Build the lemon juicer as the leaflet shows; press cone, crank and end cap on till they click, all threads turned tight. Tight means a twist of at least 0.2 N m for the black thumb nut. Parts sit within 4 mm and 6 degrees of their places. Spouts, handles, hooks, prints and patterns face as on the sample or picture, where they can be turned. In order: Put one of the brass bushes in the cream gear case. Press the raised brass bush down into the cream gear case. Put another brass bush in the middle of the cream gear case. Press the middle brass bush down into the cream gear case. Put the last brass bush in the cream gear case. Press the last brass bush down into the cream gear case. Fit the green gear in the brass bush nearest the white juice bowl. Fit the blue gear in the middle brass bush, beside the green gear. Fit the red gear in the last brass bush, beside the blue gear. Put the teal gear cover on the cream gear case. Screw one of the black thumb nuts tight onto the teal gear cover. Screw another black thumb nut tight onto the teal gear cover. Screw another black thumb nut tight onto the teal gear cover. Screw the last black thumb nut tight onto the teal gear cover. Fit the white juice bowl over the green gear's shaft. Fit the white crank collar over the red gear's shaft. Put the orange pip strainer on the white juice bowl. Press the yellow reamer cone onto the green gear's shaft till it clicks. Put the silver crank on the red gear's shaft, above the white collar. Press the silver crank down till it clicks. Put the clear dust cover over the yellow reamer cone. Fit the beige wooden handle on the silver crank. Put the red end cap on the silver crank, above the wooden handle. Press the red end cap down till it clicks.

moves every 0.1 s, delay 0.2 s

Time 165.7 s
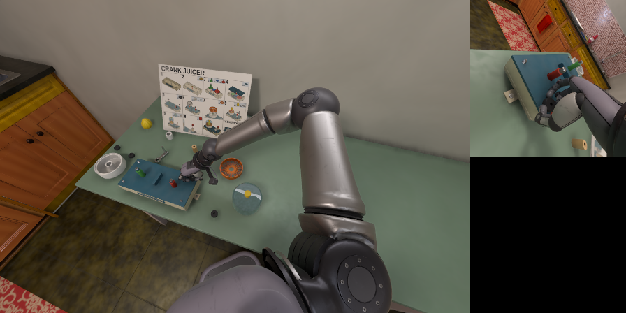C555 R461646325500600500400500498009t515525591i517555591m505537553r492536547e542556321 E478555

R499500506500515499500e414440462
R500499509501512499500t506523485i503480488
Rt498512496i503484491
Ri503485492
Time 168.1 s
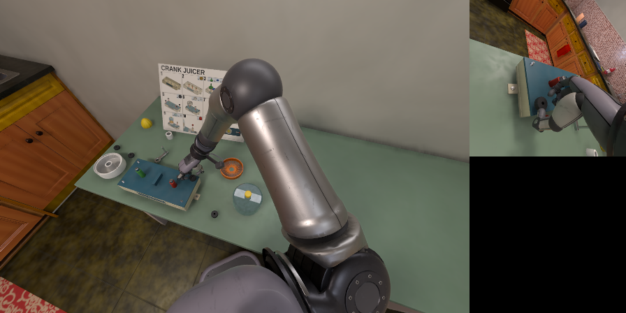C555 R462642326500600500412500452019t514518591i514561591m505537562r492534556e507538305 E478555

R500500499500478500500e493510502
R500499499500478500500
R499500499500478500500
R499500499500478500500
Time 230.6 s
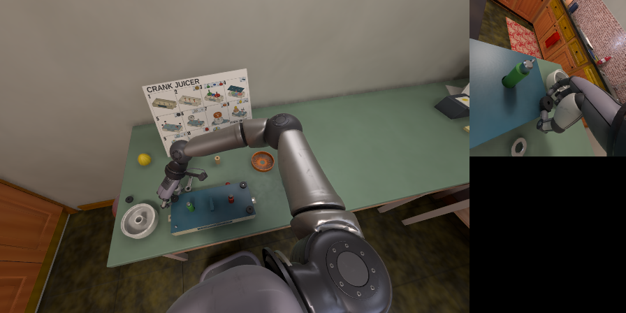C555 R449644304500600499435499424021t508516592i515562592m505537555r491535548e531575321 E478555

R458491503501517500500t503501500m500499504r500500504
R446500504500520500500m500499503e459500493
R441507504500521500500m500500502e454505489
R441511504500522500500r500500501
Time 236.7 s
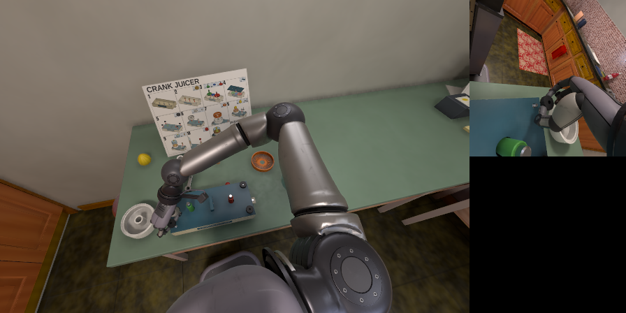C555 R454638281500600500446500416011t514523590i515555592m506538553r492536548e530567321 E478555

hold
hold
hold
R499500500
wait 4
R500501499
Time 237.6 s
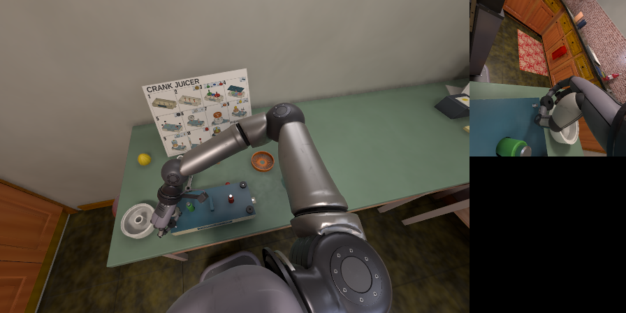C555 R453638282500600500446500416011t514523590i515555592m506538553r492536548e530568321 E478555

R500503499
R500505499
R500506499
R500506499
R500506499
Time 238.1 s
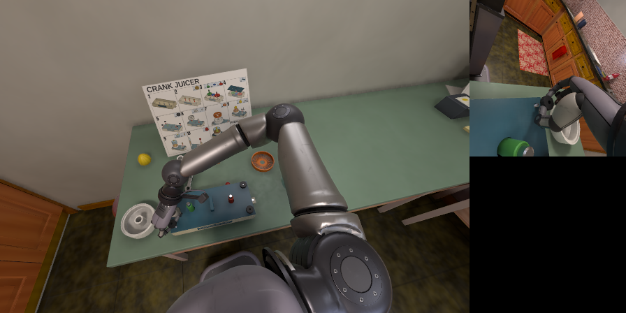C555 R454640282500600500446500416011t514523590i515555592m506538553r492536548e530568321 E478555

R501506499
R501506499
R500505500t501507498i501490495r500501499
R500505500
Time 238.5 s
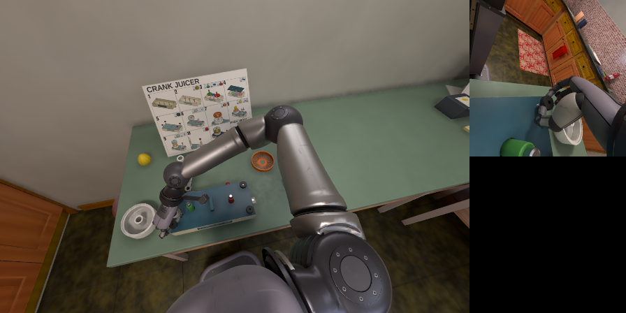C555 R454642281500600500446500416011t514523590i515555592m506538553r492536548e530569321 E478555

R500505499
R500506499
hold
hold
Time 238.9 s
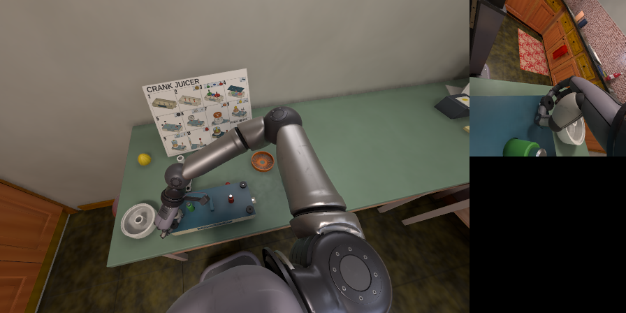C555 R454644281500600500446500416011t515522591i515554591m506538553r492537547e529570321 E478555

hold
R499499501t500505498i501493497
R496498501t500502499i500498499
R484498500t500499500i500501500e488505499
R476498497t500498500i500502500e479506497
R492499486t498497500i500503500e492501499
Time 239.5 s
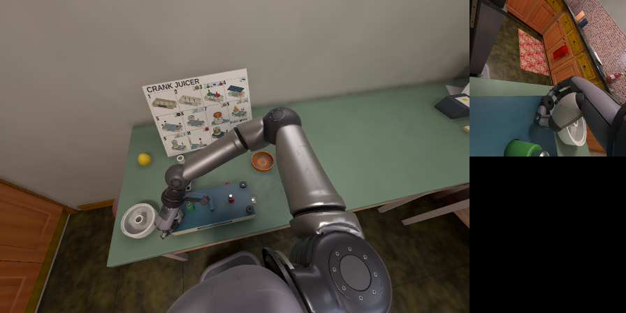C555 R454644282500600500446500416012t515522591i514555591m506538553r492537547e528571321 E478555

R517499477t497498499i499504500
R534499488
R533499505t505501498i500501500
R504499524
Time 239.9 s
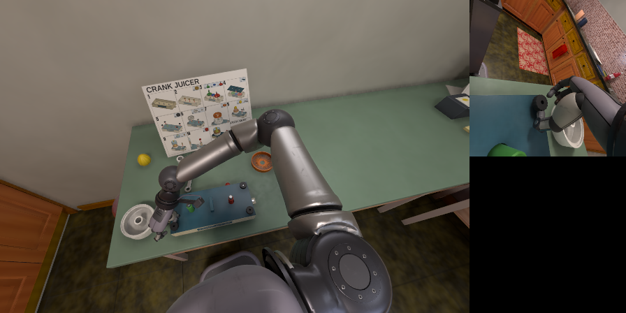C555 R454644278500600500446500416021t509515593i514559591m506538553r492537547e530570320 E478555

R475500531t501502499i500501500m500499504r500499504
R461501512m500500505
R462501495m500500505r500499504
R494501473i499496499m500499503r500499503e487495498
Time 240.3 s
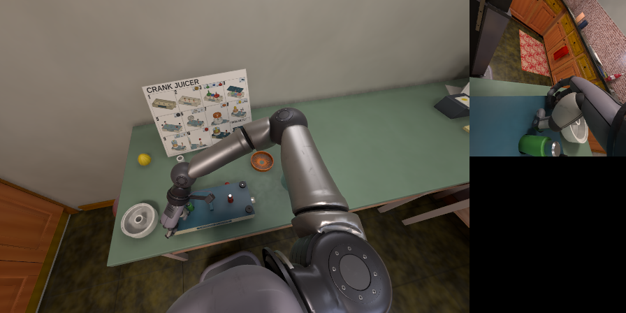C555 R451644286499600500446500416020t514518590i514564592m506537556r492536550e528572323 E478555

R526499468i500499500m500499503r500499503e511489501
R540498486m500499503r500499503e529491503
R536499506e533499503
R504499523t507503499e513508502
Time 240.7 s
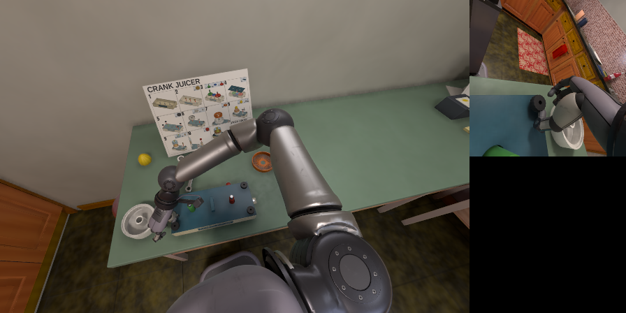C555 R453644279500600501446500416020t507516591i514560591m506536560r492535553e530569320 E478555

R474500530t502501500r500500501
R460501512t500501500
R464501494t499500500
R495501472i499496499
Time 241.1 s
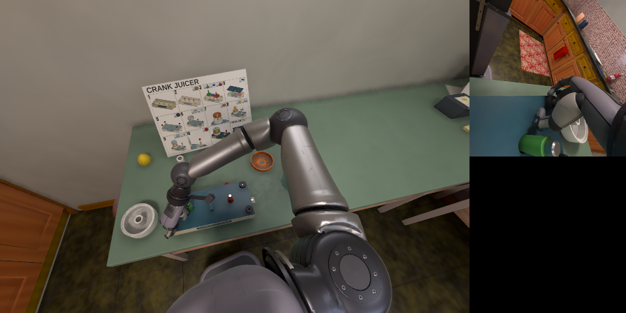C555 R453644286499600500446499416020t515519591i515566593m506536561r492534555e528573323 E478555

R526499467i500499500m500500501
R539499486
R536500507
R507500522t511503499e515511502
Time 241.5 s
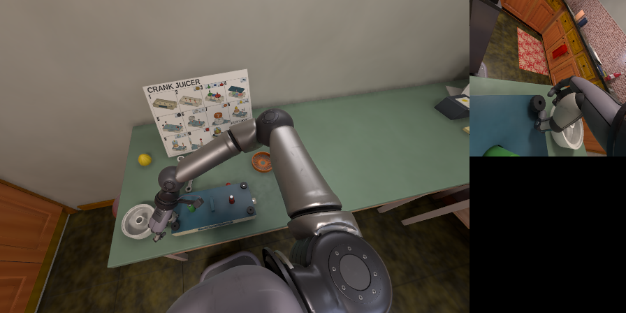C555 R453644279499600501446500416019t504516591i514560592m506536562r492534555e530569320 E478555

R476499530t503501499
R461500512
R463501494t499500500
R495502472i499496499
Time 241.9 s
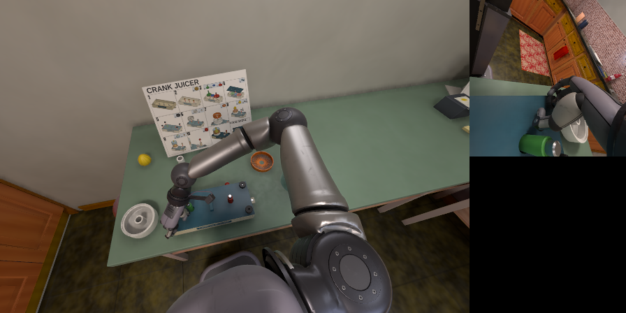C555 R453644286499600500446499416020t515519590i515566593m506536562r492534555e527573323 E478555

R526500467
R540498486
R535499507
R504499524t507504499e515509502
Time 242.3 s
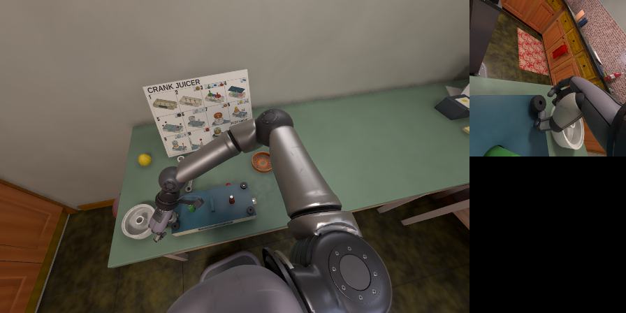C555 R453645279499600501446500416020t506515591i514560592m506536562r492534555e529569320 E478555

R474500530t502501500e489516500
R461501512
R464501494t499500500
R496501472
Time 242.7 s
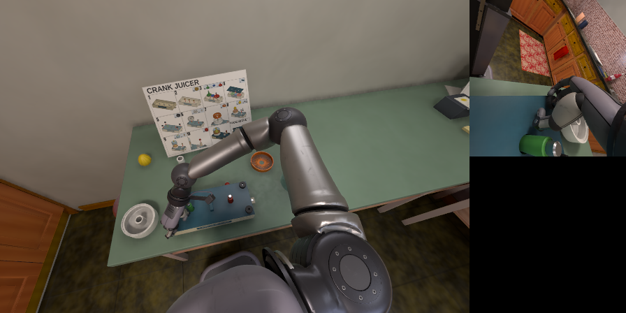C555 R453644286500600500446499416020t515518591i514565593m506536562r492534555e527572323 E478555

R526499467
R539498486
R535499507t506503499
R504499524t507505498
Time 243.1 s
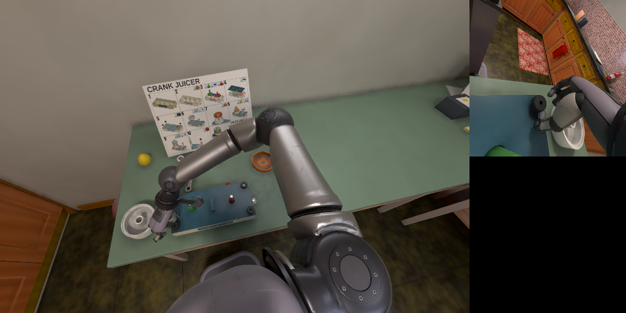C555 R453644279500600501446500416021t506515592i514560592m506536562r492534555e529568320 E478555

R474500531t502502500
R460501512e471512498
R462501495t499500500e470505496
R495501473i500496499
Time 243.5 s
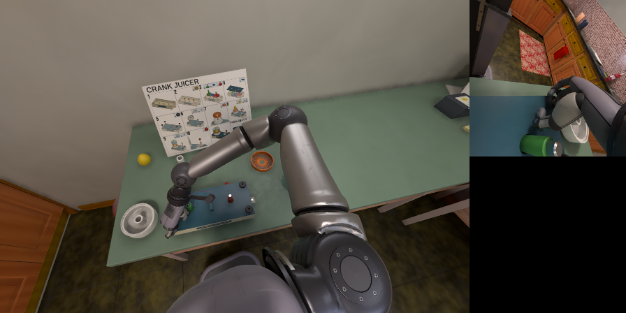C555 R453644285499600500447499416019t515519591i514565593m506536562r492534555e527571322 E478555

R526499468i500499500
R540498486
R535499506
R505499522t508503499
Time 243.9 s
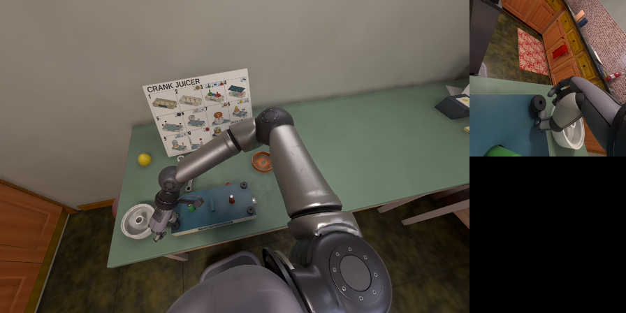C555 R453644279499600501446500416019t506516591i514560592m506536562r492534555e529568320 E478555

R474500530t502501500
R460501512
R463501495t499500500e470503496
R495501473i500496499e488495498
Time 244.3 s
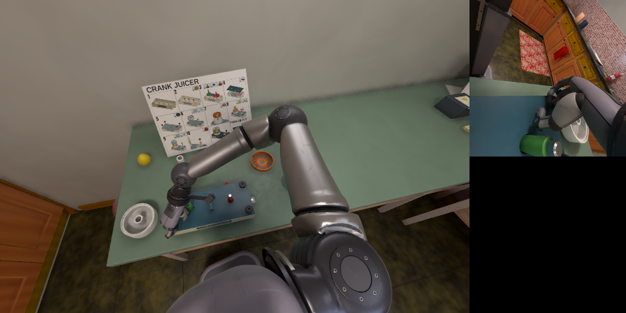C555 R453644285499600500446499416019t515519591i515565593m506536562r492534555e527571322 E478555

R526499467i500499500e510487501
R539498486e527490503
R535499506t506502499e531499503
R505500523t508503498e514508502
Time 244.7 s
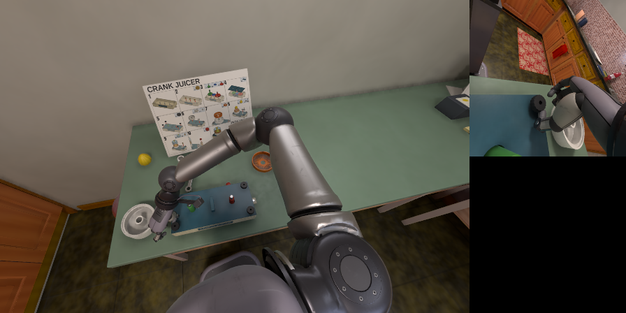C555 R453645279499600501446500416020t506516592i514560592m506536562r492534555e529568320 E478555

R474500530t502501499e489514500
R461501512
R463502494i499496499
R495501473
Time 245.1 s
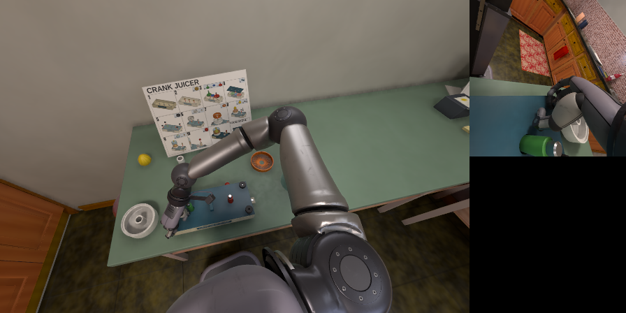C555 R453645286499600500446499416020t515519590i514565593m506536562r492534555e527572323 E478555

R526499468
R540498486
R536499506
R506499522500500500500t510504499
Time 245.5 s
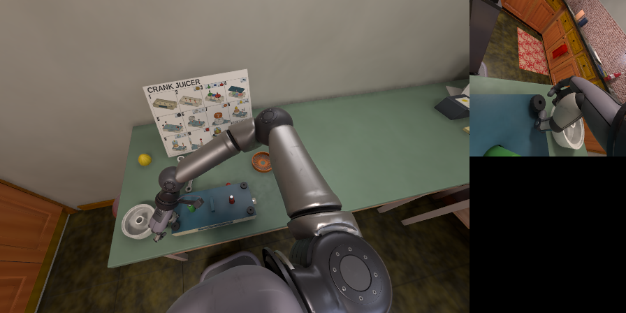C555 R453645279499600501446500416020t504516591i514560592m506536562r492534555e529568320 E478555

R475500530t503501500
R460501512t500500501e471512497
R463501494t499500500
R496501472t499500500
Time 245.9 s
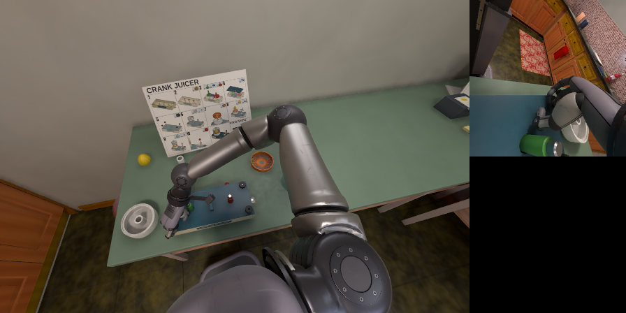C555 R453645285500600500447500415020t515519590i515566593m506536562r492534555e526571322 E478555

R526499467
R540499486
R536500506
R509500520t510504498
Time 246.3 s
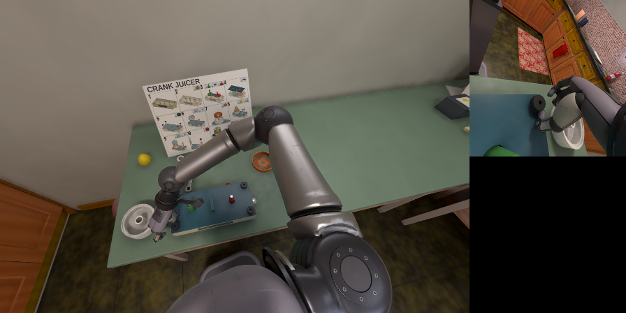C555 R453644279499600501446500416020t504516591i514560592m506536562r492534555e528567320 E478555

R482500525t503501499
R478501512t500501500
R485500501t499500500e491503499
R496501493
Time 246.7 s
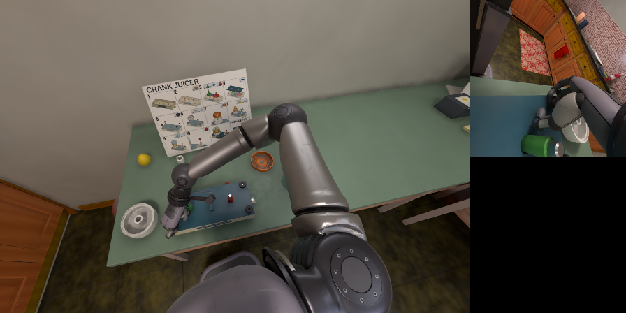C555 R455644284500600500447500415019t515519590i515565592m506536562r492534555e528569322 E478555

R500500492i499496499
R500499494
Ri500499500
Ri500501500
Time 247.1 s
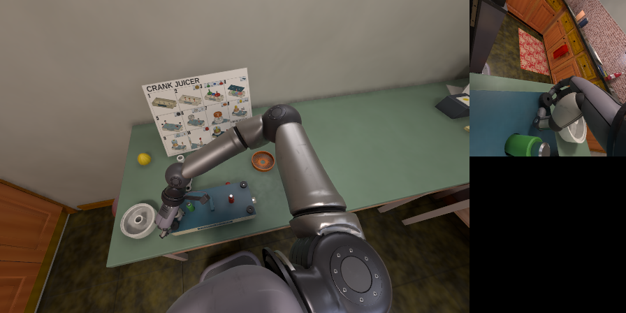C555 R454644282500600500446500416017t514519590i514560591m506536562r492534555e528568321 E478555

hold
hold
hold
R497500498
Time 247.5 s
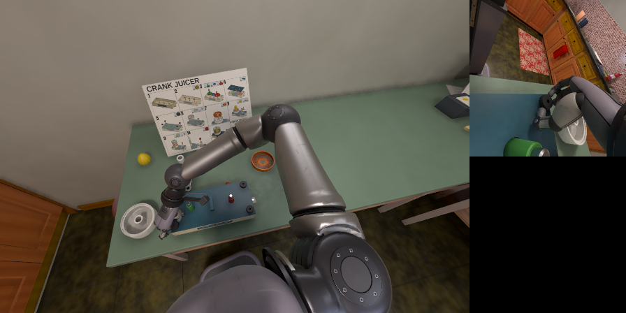C555 R454644282500600500446500416017t514519590i514560591m506536562r492534555e528568321 E478555

R486500498
R478499495
R495499486
R520499477
R536499489
